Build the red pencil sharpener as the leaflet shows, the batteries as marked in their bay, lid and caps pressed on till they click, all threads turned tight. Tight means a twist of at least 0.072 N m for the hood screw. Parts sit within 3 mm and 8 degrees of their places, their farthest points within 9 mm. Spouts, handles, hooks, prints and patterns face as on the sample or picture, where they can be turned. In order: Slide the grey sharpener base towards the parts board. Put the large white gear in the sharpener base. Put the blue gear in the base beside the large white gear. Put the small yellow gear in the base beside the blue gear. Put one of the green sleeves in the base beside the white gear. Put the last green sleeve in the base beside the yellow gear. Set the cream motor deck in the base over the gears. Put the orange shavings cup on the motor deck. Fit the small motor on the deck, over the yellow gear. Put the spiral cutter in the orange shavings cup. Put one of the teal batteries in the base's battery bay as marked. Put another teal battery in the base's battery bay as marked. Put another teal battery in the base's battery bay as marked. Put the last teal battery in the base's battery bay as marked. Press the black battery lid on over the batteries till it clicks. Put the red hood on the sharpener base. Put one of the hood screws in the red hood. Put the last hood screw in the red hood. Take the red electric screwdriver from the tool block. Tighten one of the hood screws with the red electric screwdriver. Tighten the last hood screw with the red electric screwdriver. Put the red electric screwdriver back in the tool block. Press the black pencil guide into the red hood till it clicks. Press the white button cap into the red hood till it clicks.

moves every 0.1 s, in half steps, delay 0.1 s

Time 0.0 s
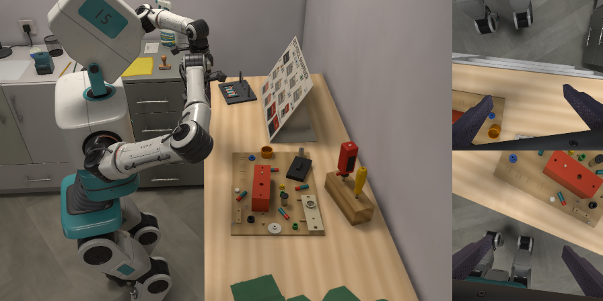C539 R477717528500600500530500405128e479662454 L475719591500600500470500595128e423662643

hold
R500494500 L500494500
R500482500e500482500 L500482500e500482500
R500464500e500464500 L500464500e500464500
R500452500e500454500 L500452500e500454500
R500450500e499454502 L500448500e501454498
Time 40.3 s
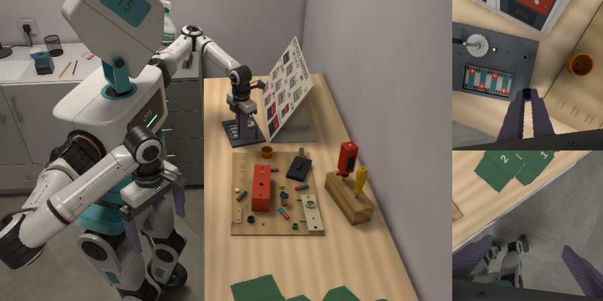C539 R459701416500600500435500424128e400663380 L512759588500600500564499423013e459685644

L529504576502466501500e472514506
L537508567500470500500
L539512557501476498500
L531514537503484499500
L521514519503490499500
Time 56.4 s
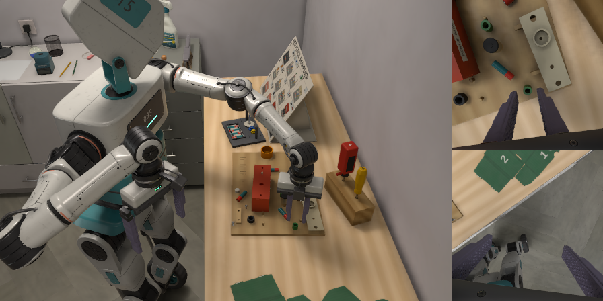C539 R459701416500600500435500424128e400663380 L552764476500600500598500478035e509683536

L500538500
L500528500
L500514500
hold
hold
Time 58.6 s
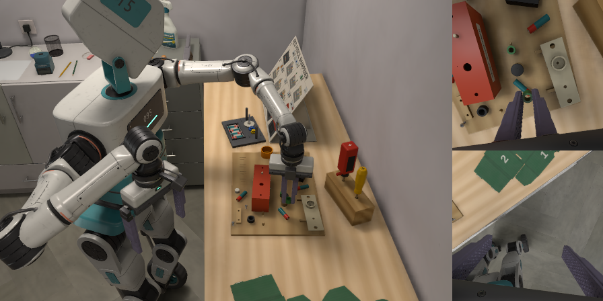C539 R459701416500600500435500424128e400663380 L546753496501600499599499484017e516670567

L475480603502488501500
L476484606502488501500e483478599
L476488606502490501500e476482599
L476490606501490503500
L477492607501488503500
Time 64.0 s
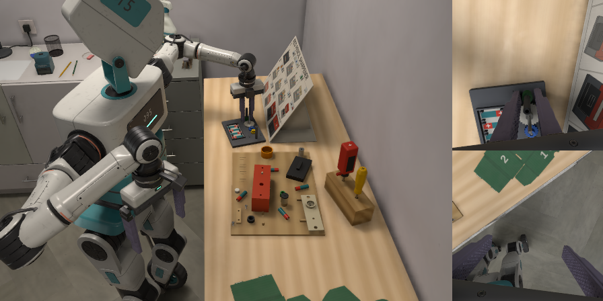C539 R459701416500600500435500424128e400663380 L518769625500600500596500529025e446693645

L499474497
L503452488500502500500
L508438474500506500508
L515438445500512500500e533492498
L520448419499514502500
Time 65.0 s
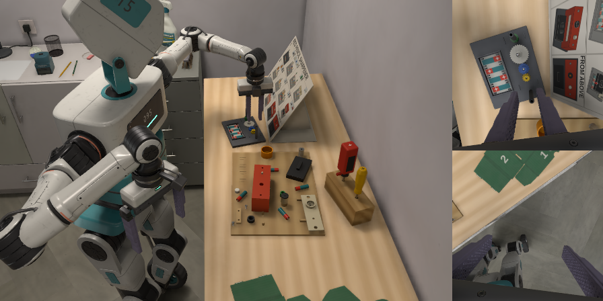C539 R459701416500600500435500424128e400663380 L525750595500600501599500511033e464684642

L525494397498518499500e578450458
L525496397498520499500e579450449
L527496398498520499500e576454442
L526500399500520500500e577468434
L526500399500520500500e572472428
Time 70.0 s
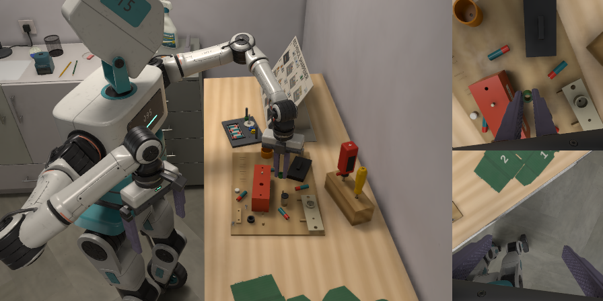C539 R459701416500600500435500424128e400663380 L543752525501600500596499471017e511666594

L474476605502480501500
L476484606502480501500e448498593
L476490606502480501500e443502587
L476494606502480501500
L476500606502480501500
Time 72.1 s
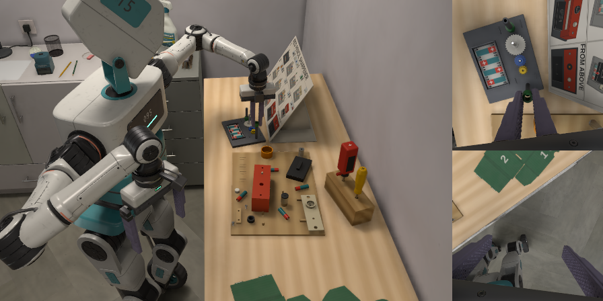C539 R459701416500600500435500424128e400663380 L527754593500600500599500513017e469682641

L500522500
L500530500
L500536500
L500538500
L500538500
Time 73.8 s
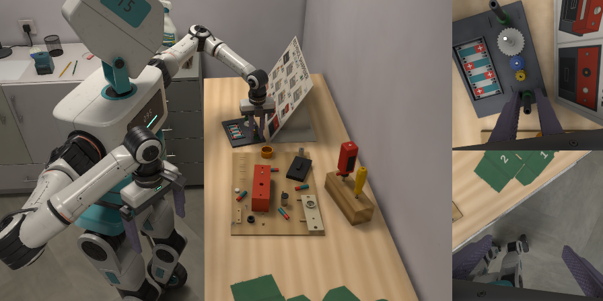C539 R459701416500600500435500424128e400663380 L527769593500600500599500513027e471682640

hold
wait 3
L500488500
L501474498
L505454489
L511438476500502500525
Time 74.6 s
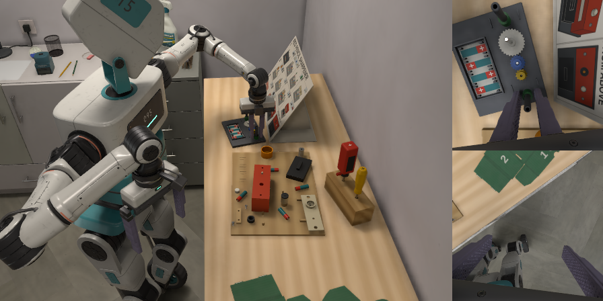C539 R459701416500600500435500424128e400663380 L527766593500600500599500513025e471682640

L520438451
L530446429500502500500
L537460414500502500500
L540472407500502500500
L541482405500502500500
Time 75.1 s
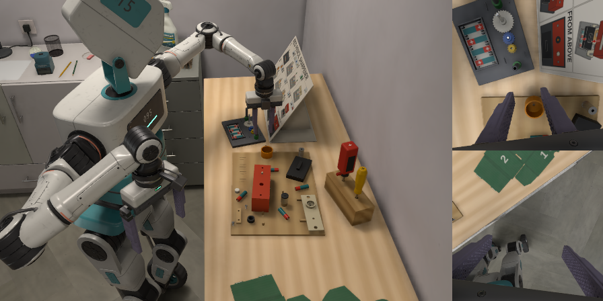C539 R459701416500600500435500424128e400663380 L534751576500600500599500511050e487674630

L541486405498504499500
L541492405
L541494405498502499500
L541498405500502500500
L542500403500504500500
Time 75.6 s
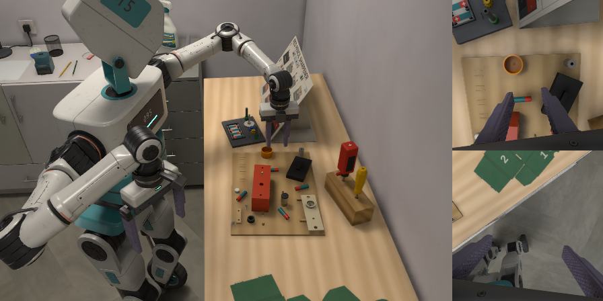C539 R459701416500600500435500424128e400663380 L544749552500600500600500509050e502670613

L541502405
L541502405498504499500
L541504405
L543506406499502497500
L544506404499502497500
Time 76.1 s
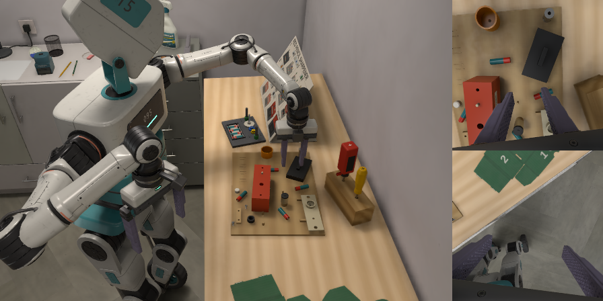C539 R459701416500600500435500424128e400663380 L557749524499600500600501506050e515671581

L542508408
L539510415498502499500
L534508427499502497500
L524506449499502497500
L515504469
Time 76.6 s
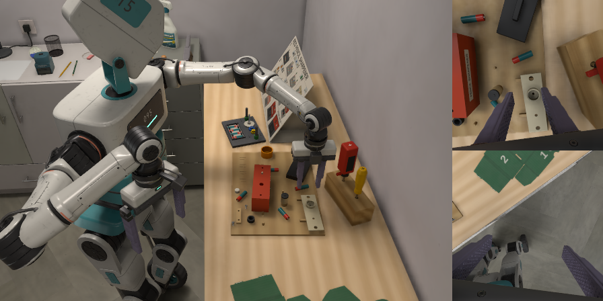C539 R459701416500600500435500424128e400663380 L566751501499600500600501504050e515677553

L510502488
L504500498
hold
hold
L502510501
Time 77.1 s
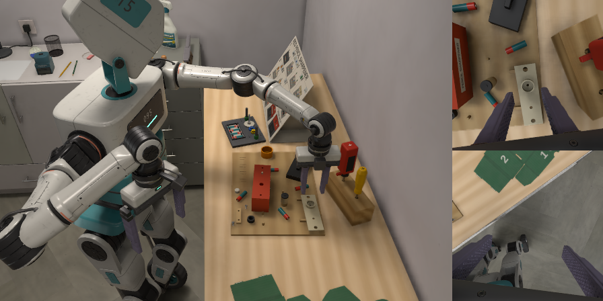C539 R459701416500600500435500424128e400663380 L568752498500600500600500504050e514677551

L500522500
L500540500
L500552500
L502552501
L500544500
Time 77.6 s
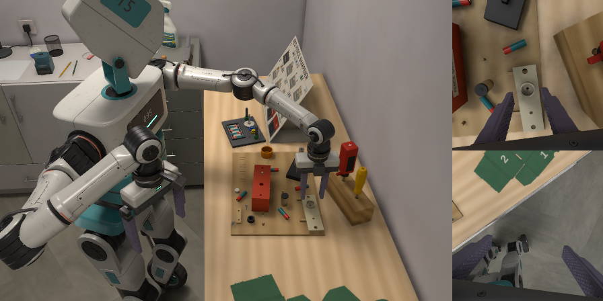C539 R459701416500600500435500424128e400663380 L568761498500600500600500504050e514683550

L500534500
L500524500
L500512500
L501504498
hold
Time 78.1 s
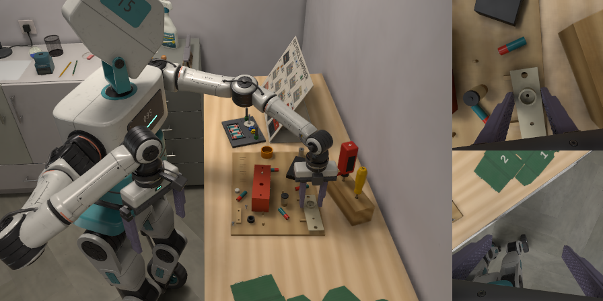C539 R459701416500600500435500424128e400663380 L568768498500600500600500504050e514686548

L500500500500500500471
hold
hold
hold
hold
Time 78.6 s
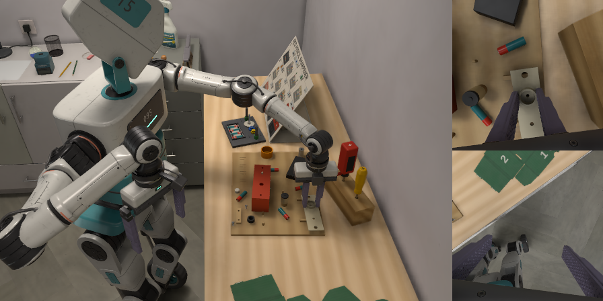C539 R459701416500600500435500424128e400663380 L568768498500600500600500504031e514686548

hold
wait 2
L500486500
L500474500500502500500
L493460507500510500500
L485452516500520500500
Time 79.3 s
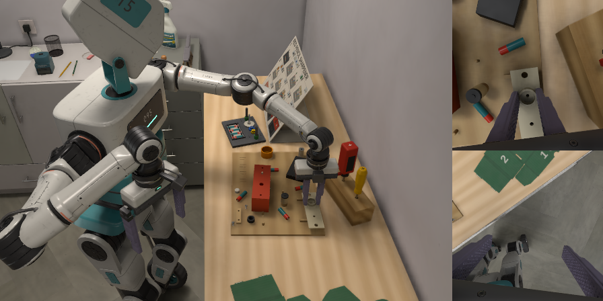C539 R459701416500600500435500424128e400663380 L567763499500600500600500500031e514683551

L480450530500530500500
L476458540501534503500
L476466544501536503500e503468564
L476472547500538500500e503468562
L476478547500538500500
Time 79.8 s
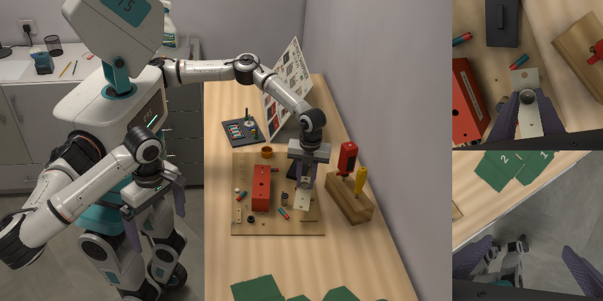C539 R459701416500600500435500424128e400663380 L561752509501600500595499469031e516673568

L476482547501536503500
L479484546501536503500
L479486546500536500500
L479488546500536500500
L482488546502536501500
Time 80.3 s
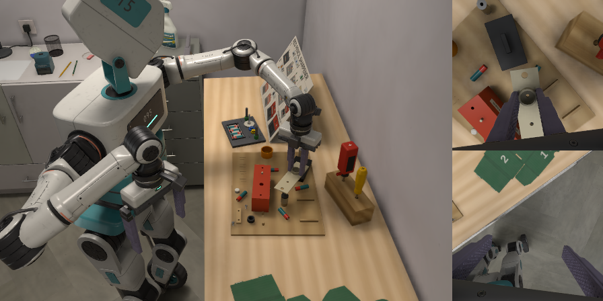C539 R459701416500600500435500424128e400663380 L556748520501600500581499441031e515670581

L483492544502538501500
L481494543500538500500
L481492543500536500500
L483492544500536500500
L483494544501536503500
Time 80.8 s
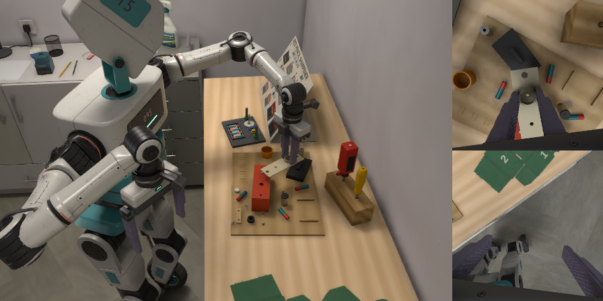C539 R459701416500600500435500424128e400663380 L551746532501600500556499417031e511669594

L481496543501536503500
L481498543500536500500
L481498543500536500500
L483498544502536501500
L484498542502538501500
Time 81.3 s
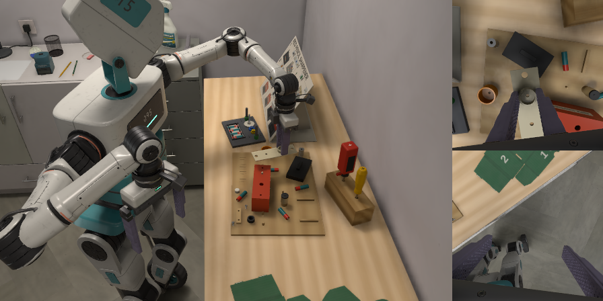C539 R459701416500600500435500424128e400663380 L546745545500600500521500402031e505670608

L484498542500538500500
L484498542500536500500
L483498544500536500500
L481498543502536501500
L481500543502536501500
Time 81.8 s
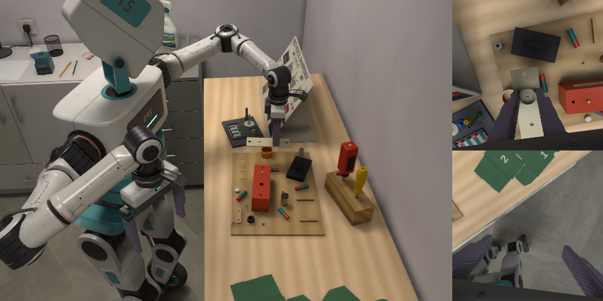C539 R459701416500600500435500424128e400663380 L542744556500600500489500401031e499672617

L484500542500536500500
L483500544499538502500e468502534
L482502546501538503500
L482502546502536501500
L482502546500536500500
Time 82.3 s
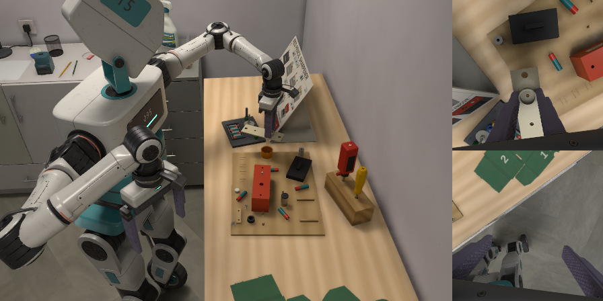C539 R459701416500600500435500424128e400663380 L537745568500600500456500410031e491673626

L484502547500536500500
L483504548500538500500
L483504548502538501500
L480504549502536501500
L481506550500536500500
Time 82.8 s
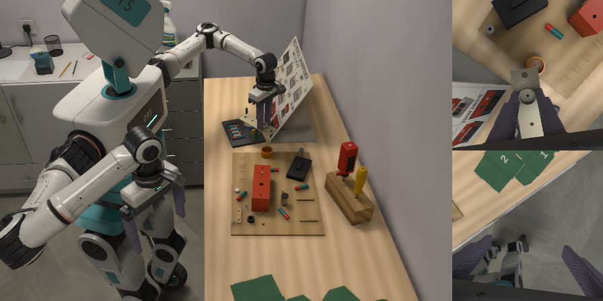C539 R459701416500600500435500424128e400663380 L532746582500600500425500434031e479678636

L480508552500536500500
L478508555500538500500
L480508556502536501500
L481512554502534501500
L484514547500530500500
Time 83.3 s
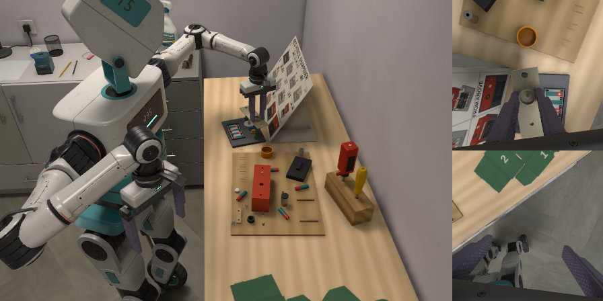C539 R459701416500600500435500424128e400663380 L527748595500600500409500459031e468681641

L487514534500520500500
L491512521502512501500
L496508509
hold
hold
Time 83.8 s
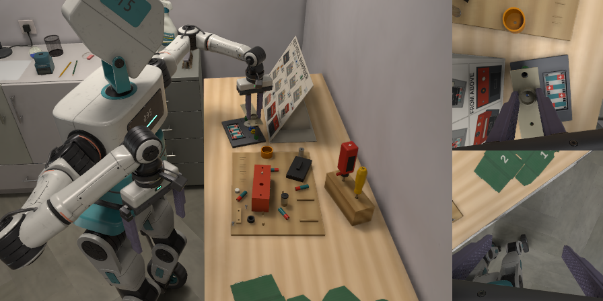C539 R459701416500600500435500424128e400663380 L524751602500600501404500473031e462683643

L500498500498500499500
hold
hold
L500510500
L500518500
L500516500
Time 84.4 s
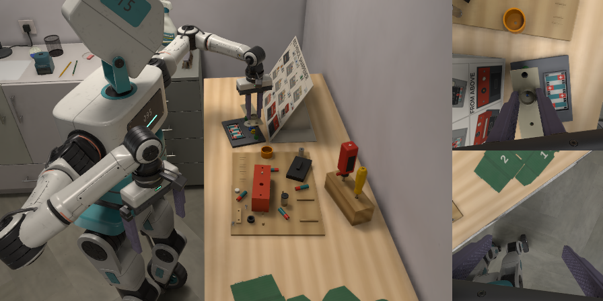C539 R459701416500600500435500424128e400663380 L524752602500600500404500473031e461683643

L502512501
L500518500
L500524500
L500530500
L500534500
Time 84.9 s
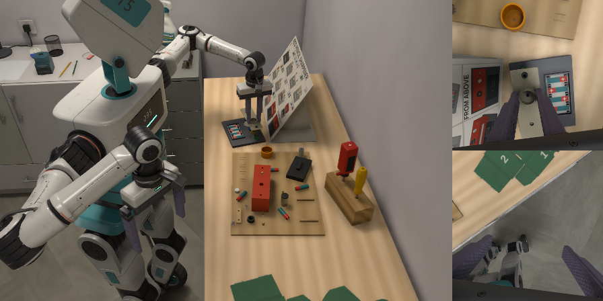C539 R459701416500600500435500424128e400663380 L524757602500600500404500473031e462683643

L500534500
L500530500
L500520500
L500512500
L500506500
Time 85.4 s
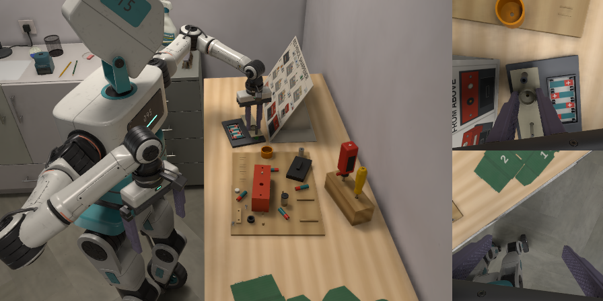C539 R459701416500600500435500424128e400663380 L524765602500600500404500473031e463683643

hold
hold
L500502500500500500510
L500502500500500500508
hold
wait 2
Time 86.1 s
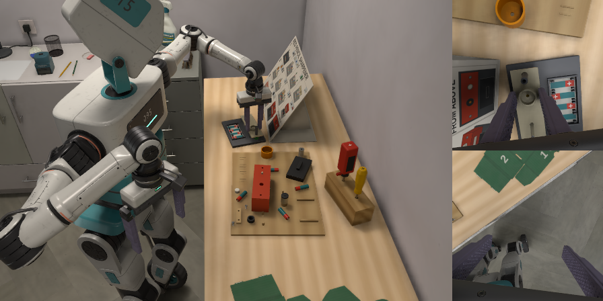C539 R459701416500600500435500424128e400663380 L524765602500600500404500473039e463683643

hold
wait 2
L500490500
L501478496
L507472478500506500500
L516470458500512500524
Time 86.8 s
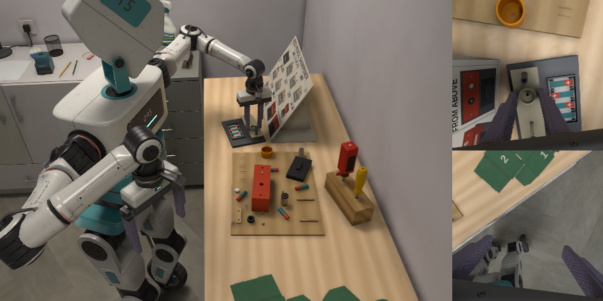C539 R459701416500600500435500424128e400663380 L524762602500600500404500473039e463683643

L522478433500518500500
L526488417500524500500
Re502500501 L529498409500526500500e580480459
L529502412500526500500
L528502421500522500500
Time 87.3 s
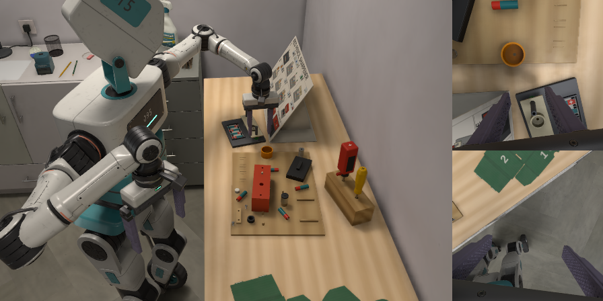C539 R459701416500600500435500424128e400663380 L531759581500600500400500493063e482678634

L521504432500518500500
L516502453498512499500
L509502472
L503502488
L501500496
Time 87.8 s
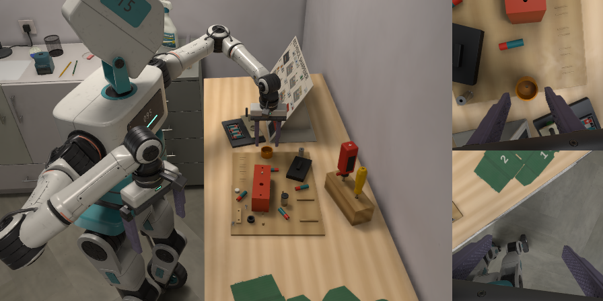C539 R459701416500600500435500424128e400663380 L535759568500600500400500504063e491677626

hold
hold
L502510501
L502520501
L499530502
L499536502
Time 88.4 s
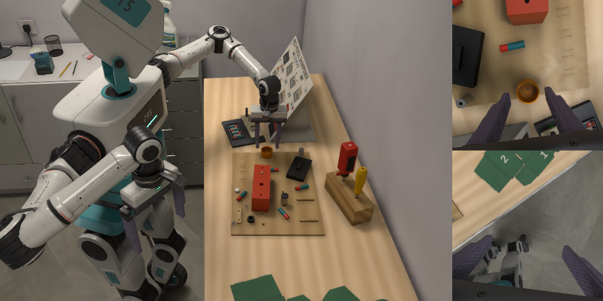C539 R459701416500600500435500424128e400663380 L536762568500600500400500504063e491678626

L502532501
L502524501
L500514500
hold
hold
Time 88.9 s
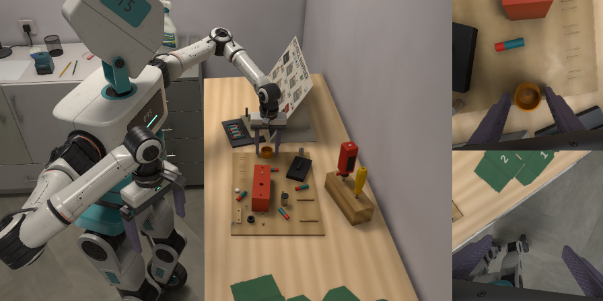C539 R459701416500600500435500424128e400663380 L536768568500600500400500504063e492679625

L500498500500502500472
hold
hold
hold
hold
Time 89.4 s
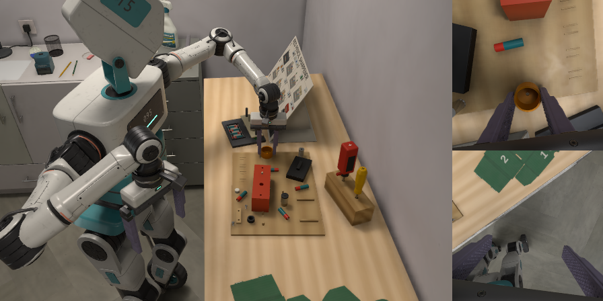C539 R459701416500600500435500424128e400663380 L536768568500600500400500505044e492679625

hold
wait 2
L500490500
L499476502500498500500
L497456508500494500500
L494442520500490500500
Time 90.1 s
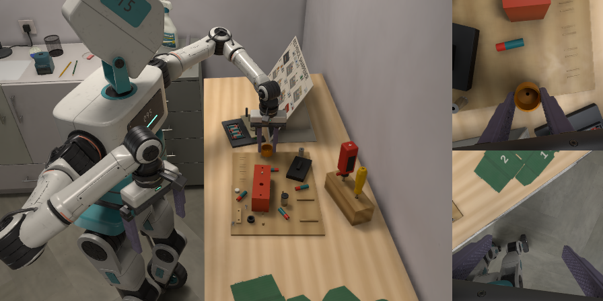C539 R459701416500600500435500424128e400663380 L535763569500600500400500503044e491678627

L486438546500484500500
L479440568500478500500
L473450581501474503500
L472458587502474501500
L471468591502472501500
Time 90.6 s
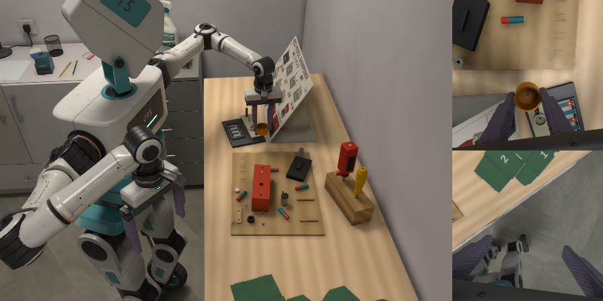C539 R459701416500600500435500424128e400663380 L530748586500600500401500483044e474680638

L471474596502472501500
L471484596502472501500
L472496594502474501500e430532519
L475512582502478501500
L479526565500482500500
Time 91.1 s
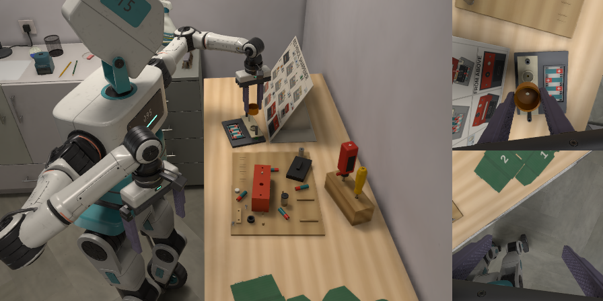C539 R459701416500600500435500424128e400663380 L522746611500600500409500459044e455687645

L486530539502490501500
L496526517502494501500
L499514504
hold
hold
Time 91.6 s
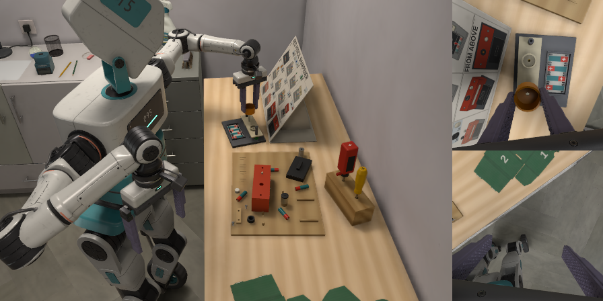C539 R459701416500600500435500424128e400663380 L520751617499600500411500454044e451688645

hold
hold
L501510498
L500518500499500497500
L500518500
L500514500
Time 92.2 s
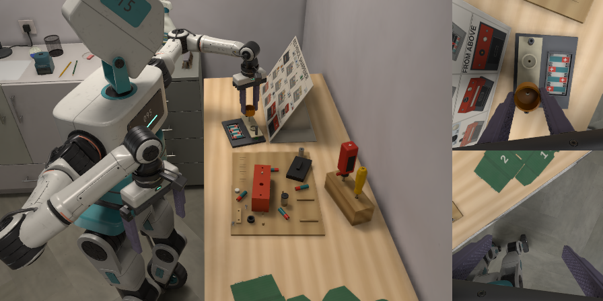C539 R459701416500600500435500424128e400663380 L520754617501600500411501454044e450688645

L500520500
L500528500
L500532500
L500532500
L500524500
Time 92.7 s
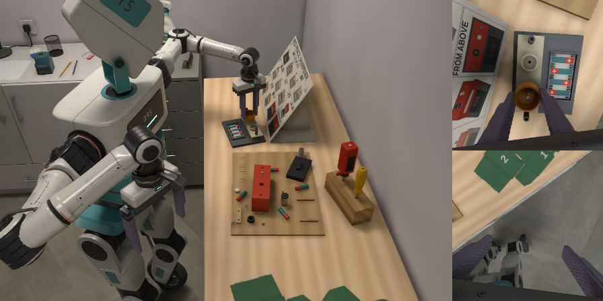C539 R459701416500600500435500424128e400663380 L520761617500600500411500454044e451688645

L500514500
L500506500
hold
L500504500
hold
L500500500
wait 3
L500500500500500500510
L500502500500500500509
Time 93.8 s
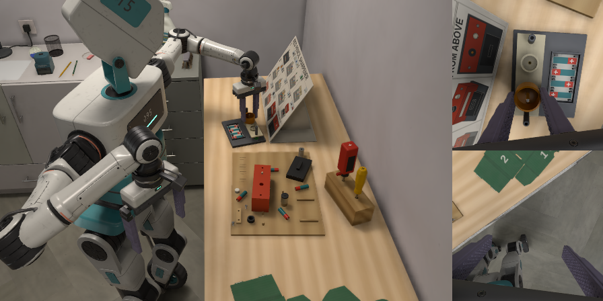C539 R459701416500600500435500424128e400663380 L520762617501600500411501454044e451687645

hold
hold
hold
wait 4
L500488500
L499474497
